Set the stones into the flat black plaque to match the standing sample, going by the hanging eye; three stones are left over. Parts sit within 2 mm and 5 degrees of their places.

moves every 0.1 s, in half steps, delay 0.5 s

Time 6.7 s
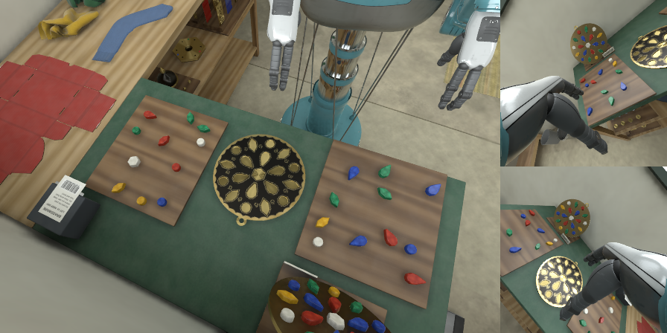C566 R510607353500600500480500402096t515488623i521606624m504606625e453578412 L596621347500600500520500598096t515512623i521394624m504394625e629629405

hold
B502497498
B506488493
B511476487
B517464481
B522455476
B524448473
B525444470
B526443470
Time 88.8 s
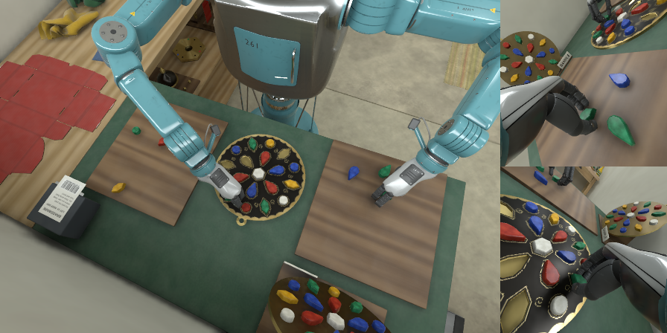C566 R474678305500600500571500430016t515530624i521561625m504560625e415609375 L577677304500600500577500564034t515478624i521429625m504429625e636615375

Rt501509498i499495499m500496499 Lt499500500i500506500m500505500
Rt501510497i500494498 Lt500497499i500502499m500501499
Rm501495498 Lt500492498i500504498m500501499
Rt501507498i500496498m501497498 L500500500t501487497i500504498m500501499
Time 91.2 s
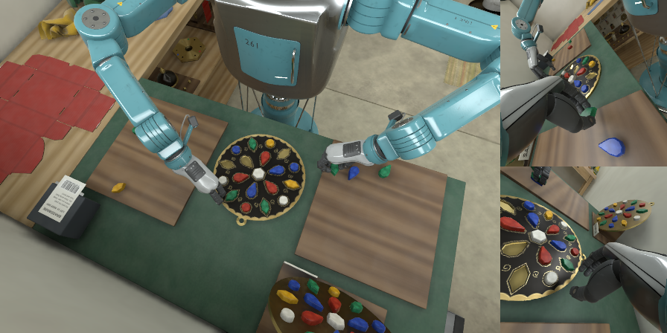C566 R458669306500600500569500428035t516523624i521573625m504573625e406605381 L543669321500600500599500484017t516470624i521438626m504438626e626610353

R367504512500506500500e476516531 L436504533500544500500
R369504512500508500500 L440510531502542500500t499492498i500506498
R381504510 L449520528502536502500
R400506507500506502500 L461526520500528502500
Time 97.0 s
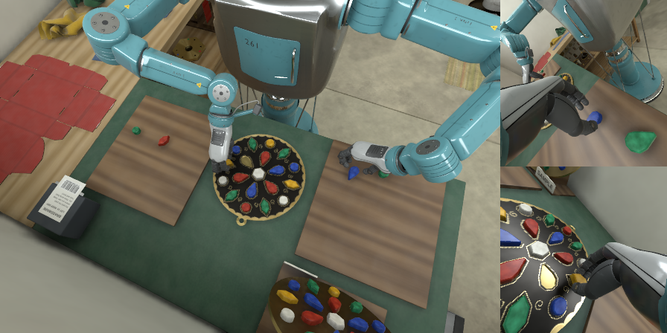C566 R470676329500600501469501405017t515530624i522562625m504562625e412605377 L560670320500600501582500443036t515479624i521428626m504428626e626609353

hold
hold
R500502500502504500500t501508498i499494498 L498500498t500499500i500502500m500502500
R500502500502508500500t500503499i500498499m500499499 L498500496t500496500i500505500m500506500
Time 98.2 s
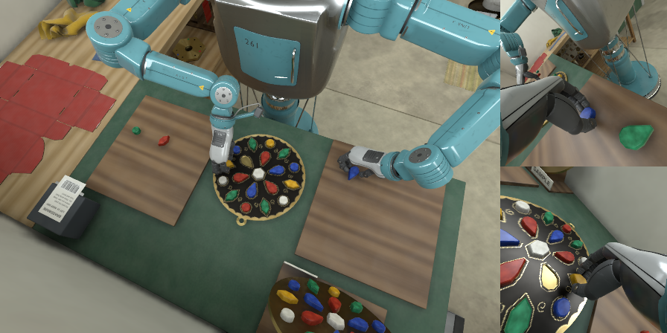C566 R470678329500600500466500406020t515529624i521563625m504563625e413607377 L560677320500600500580500440024t516474624i521434626m504435626e625610351

R496460500500498500500t500499500i500502500 L500490500i500506498
R490450502500496500500t500503500i500498500 L496478500m500504499
R482458501500492500500 L484470503500492500500i499507498
R474470501500490500500 L466466506500484500500
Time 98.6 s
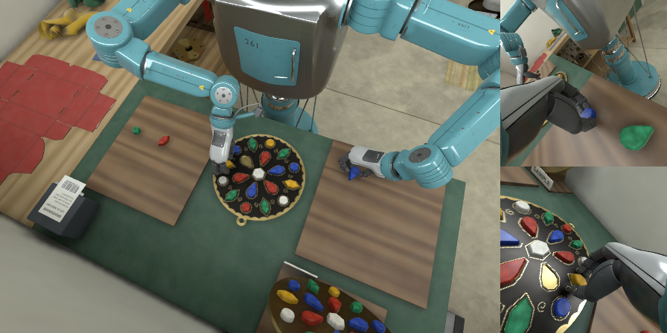C566 R470678329500600500465500406032t515523624i521570625m504569625e413607377 L560677320500600500580500440021t516473625i521438626m504437626e625610351

R468480502500488500500 L435474511500470500500
R464482504500486500500 L407484514500458500500e489488481
R464484504500484500500i500499500 L387496519500448500500e475488469
R464486502500484500500 L377498518500442500500e468482458
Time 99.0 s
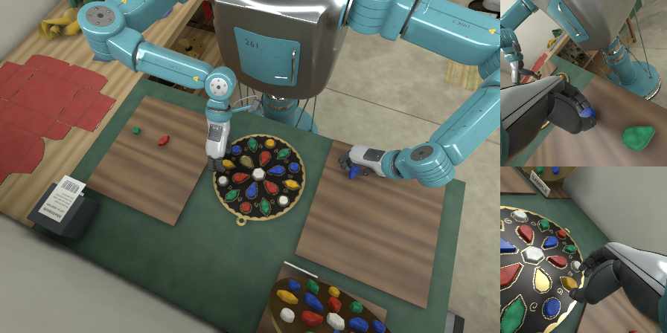C566 R468669329500600500467500406037t515520624i521573625m504571625e411602378 L560674320500600500580500440019t516472624i522438625m504437625e625610351

R466486502502486500500 L381500520500442500500
R468488502502488500500 L387500519500446502500
R470486503500488500500e474488531 L393500519500450502500
R470488503500488500500e476488531 L395500521498452502500e421498438
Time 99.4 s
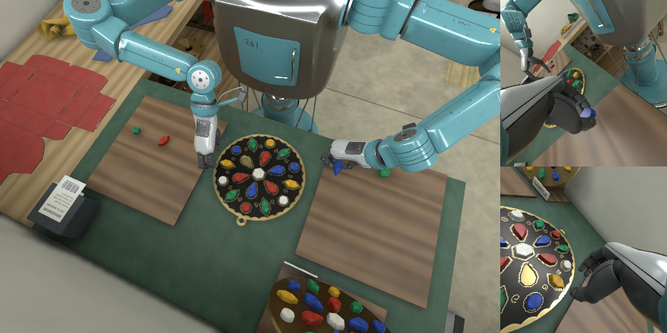C566 R462665329500600500476500403035t515522624i521572625m504571625e404599384 L545669322501600500592500461019t516472624i521438625m504438625e624609349

R470488503500488500500 L393502519498452502500e409522438
R468488502500486500500 L385506518500448502500e385534434
R466486502500486500500 L381510518500444502500e361534439
R468486502500486500500 L395518515498450502500t499490497e368530456
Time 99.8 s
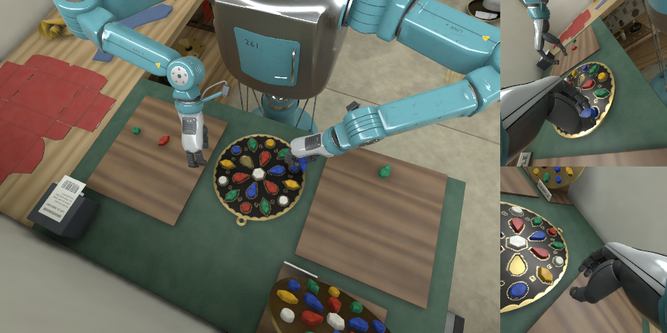C566 R455662330500600501486501401035t515522624i521572625m504571625e397597391 L521669326501600501600499500019t516472624i521438625m504438625e614605339

R474486503500488500500 L419524512498462502500e391530475
R482492503 L452526508498478502500e430528489
R488496499500496500500 L476522503498488502500e464520496
R496498500 L492514502
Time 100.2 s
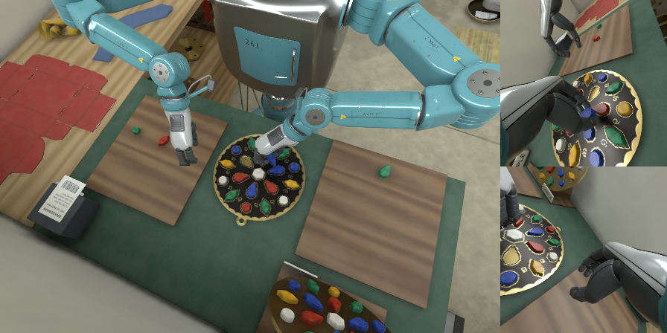C566 R448660330500600500496500400035t515522624i521572625m504571625e392596397 L498670330501600501594498534019t516472624i521438625m504438625e595607326

hold
hold
hold
L500502498
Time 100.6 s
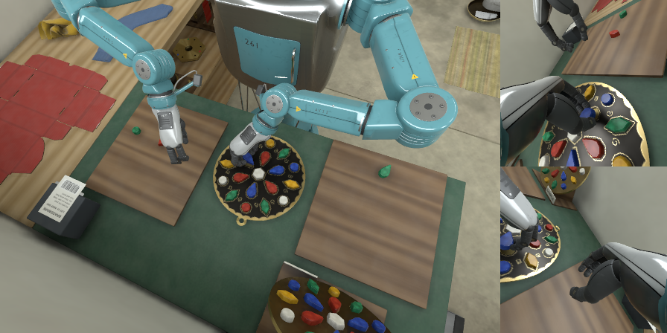C566 R443657331500600500503500400035t515522624i521572625m504571625e389595403 L484675333500600501583499555019t515472624i521438625m504438626e573613319

R500500500 L498504498
L498510498
L498514500
hold
hold
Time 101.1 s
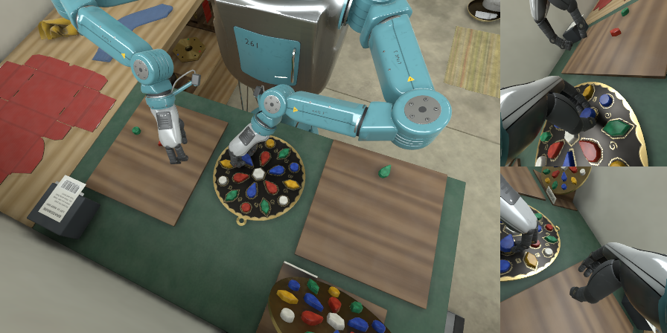C566 R443657331500600500503500400035t515522624i521572625m504571625e388595404 L483676333500600500583500556019t515472624i521438625m504438626e571614319

hold
L500502500500496500500t500495499i500503499m500502499
L500502500500492500500t501500500i500501500m500501500
L500502500500500500500t500501500i500499500m500499500
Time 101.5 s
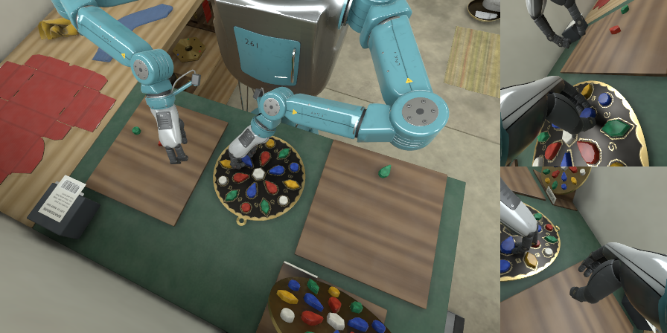C566 R443657331500600500503500400035t515522624i521572625m504571625e388595403 L483678332500600500583500556019t515472624i521438625m504438625e571615319

L500502500500510500500t500501500i500498500m500498500
L502502500t500502500i500497500m500497500
L502502500500500500500t500503500i500497500m500496500
Lt500507500i500491500m500490500
L500500500t500508500i500490500m501490500
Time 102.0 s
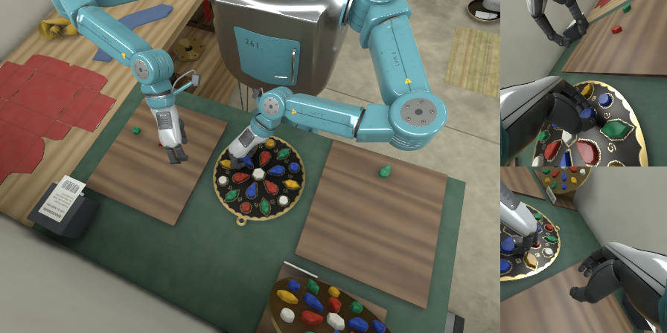C566 R443657331500600500503500400035t515522624i521572625m504571625e388595403 L483678332500600500581500559020t515473624i521438625m503438625e570616319

L500490500t500507500i500491500m501491500
L502474498i500494500
L510458492500496500500t500498500i500500501m500501500
L525450485500494500500i500503500m500503500
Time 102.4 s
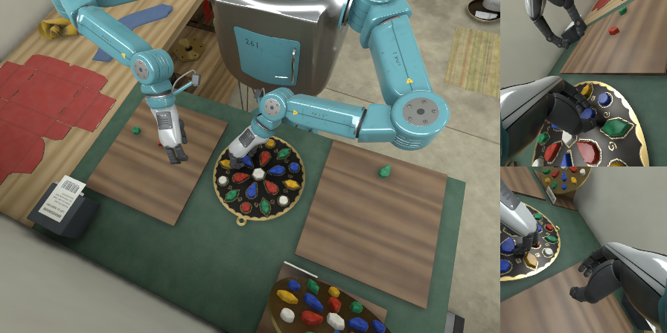C566 R443657331500600500503500400035t515522624i521572625m504571625e388595403 L483678332500600500583500556024t515474624i521435625m503435625e571616319

L547456472500490498500m500504500e548464508
L566466461500484498500t500498500e569470513
L580472452500480500500e585480524
L587476448500480500500e593488533
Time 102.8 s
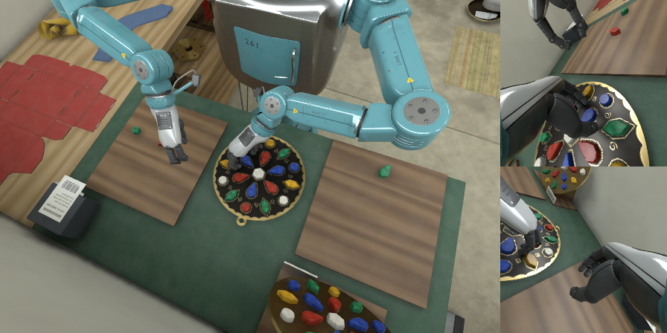C566 R443657331500600500503500400035t515522624i521572625m504571625e388595403 L483675332500600500583500556043t515482624i521425625m504424625e571614319

L591478446500480500500e594490541
L593482446500480500500e590494546
L593480444500478498500
L589480446500478498500
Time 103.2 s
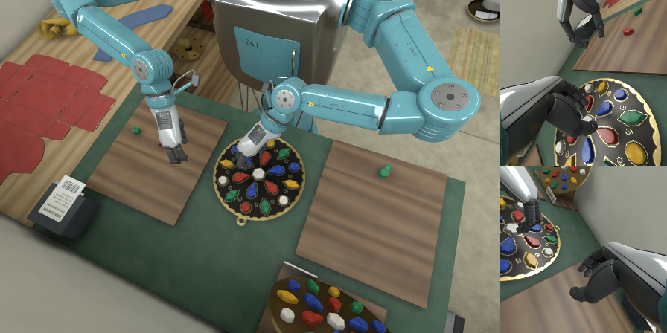C566 R443657331500600500503500400035t515522624i521572625m504571625e388595404 L492667327500600500578500562037t515479624i521428625m504428625e581608321

L580480452500480500500
L570484459500484500500
L549490470500488498500
L531494481
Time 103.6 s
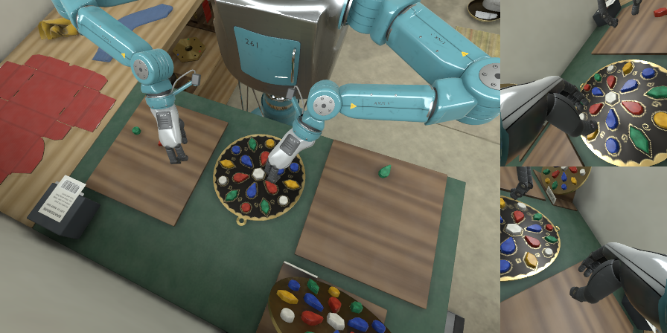C566 R443657331500600500503500400035t515522624i521572625m504571625e388595404 L511662316499600500568500573036t515479624i521428625m504428625e601606329

L514496491
L504498496500498500500
hold
hold
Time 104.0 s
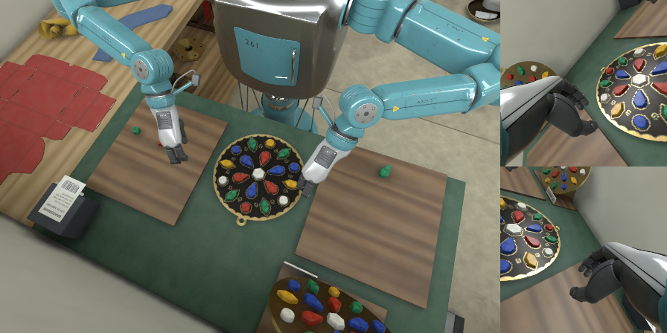C566 R443657331500600500503500400035t515522624i521572625m504571625e388595404 L528658306499600500558500582036t515479624i521428625m504428625e614606339

hold
R510506498500502500500t500504500i500496500m500495500
R524516499500506500500
R546530496500514500500t500504500i500496500m500495500
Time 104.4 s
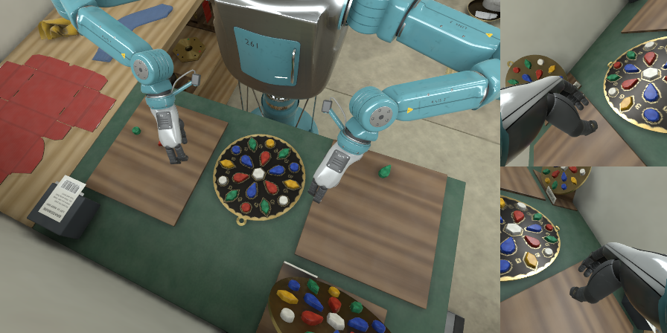C566 R443657331500600500503500400035t515522624i521572625m504571625e388595404 L532657303500600500555500584036t515479624i521428625m504428625e617607341

R566542495500520500500t500504500i500496500m500495500
R582550494500522500500i500496500m500495500e562522421
R588552494500524500500t500503500i500496500m500495500e574526417
R580544494500522500500t500503500i500496500m500495500e572526429
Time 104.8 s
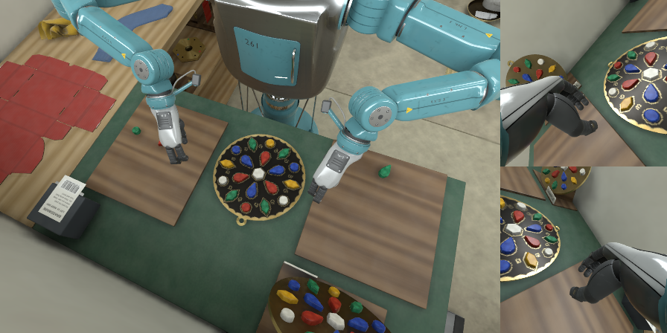C566 R444657331500600500503500400033t515522624i521571625m504571625e388595403 L532657303500600500555500584036t515479624i521428625m504428625e617607341

R562532495500518500500t500504500i500496500m500495500
R538516498498510500500t500504500i500496500m500495500
R518508499498506500500t500504500i500496500
R506508500500502500500t500504500i500496500
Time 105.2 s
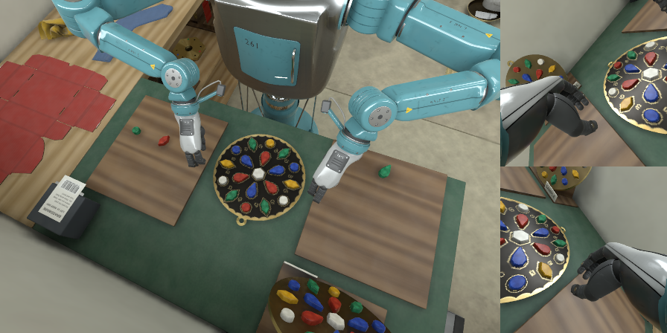C566 R456665330500600501490501400022t515527624i521565625m504564625e397599391 L532657303500600500555500584036t515479624i521428625m504428625e617606341

R502510500t499504500i500496500
R500510500t499504500
R500508500500502500500t500502500m500499500
R498504500500514500500t501505498i499496499m500498499
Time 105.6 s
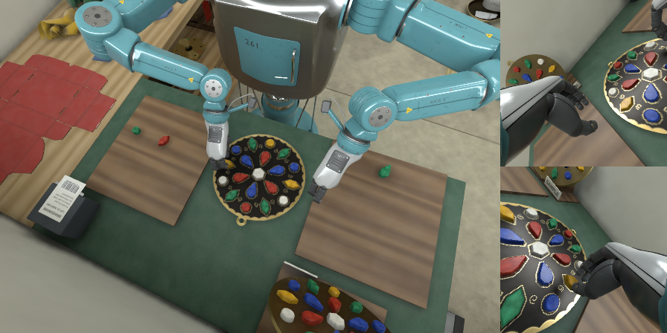C566 R470672329500600501478501403013t516531624i521560625m504558625e409603379 L532657303500600500555500584036t515479624i521428625m504428625e617607341

R496502500500526500500t500501500i500499500m501500500
R496500498500532500500i500501500m500501500
R498500498500534500500
R498502500500532502500e525502485
